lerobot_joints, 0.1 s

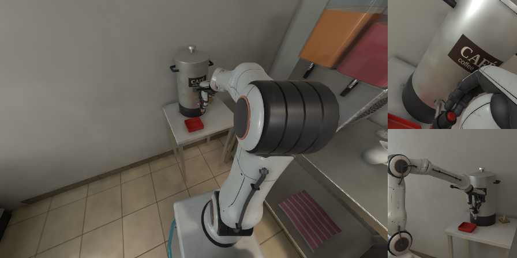R joints 17 3 112 18 25 -36, 657 -116 188, 14 1 -99, 98 -10 14, 34, tips 21 38 177, 33 94 178, 9 94 178, -14 57 94, -30 55 85. Torso joints 407. Base. Camera 17 134 692, 64 -19 -74, -28 -96 0
{"j1.pos": 16.6, "j2.pos": 2.9, "j3.pos": 112.5, "j4.pos": 18.0, "j5.pos": 25.3, "j6.pos": -36.0, "grip.pos": 25, "thumb_x.pos": 21.3, "thumb_y.pos": 38.5, "thumb_z.pos": 176.5, "index_x.pos": 33.2, "index_y.pos": 94.3, "index_z.pos": 177.6, "middle_x.pos": 8.6, "middle_y.pos": 94.0, "middle_z.pos": 177.8, "ring_x.pos": -13.6, "ring_y.pos": 57.0, "ring_z.pos": 93.8, "little_x.pos": -30.3, "little_y.pos": 55.4, "little_z.pos": 84.6, "t1.pos": 406.5, "forward.pos": 0.0, "left.pos": 0.0, "turn_left.pos": 0.0}

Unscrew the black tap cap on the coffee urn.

{"j1.pos": 14.0, "j2.pos": 2.8, "j3.pos": 112.1, "j4.pos": -0.4, "j5.pos": 24.8, "j6.pos": -10.2, "grip.pos": 25, "thumb_x.pos": 21.3, "thumb_y.pos": 38.0, "thumb_z.pos": 176.5, "index_x.pos": 33.2, "index_y.pos": 94.3, "index_z.pos": 177.6, "middle_x.pos": 8.6, "middle_y.pos": 94.0, "middle_z.pos": 177.9, "ring_x.pos": -13.6, "ring_y.pos": 57.0, "ring_z.pos": 93.9, "little_x.pos": -30.5, "little_y.pos": 55.5, "little_z.pos": 84.5, "t1.pos": 406.5, "forward.pos": 0.1, "left.pos": 0.0, "turn_left.pos": 0.0}
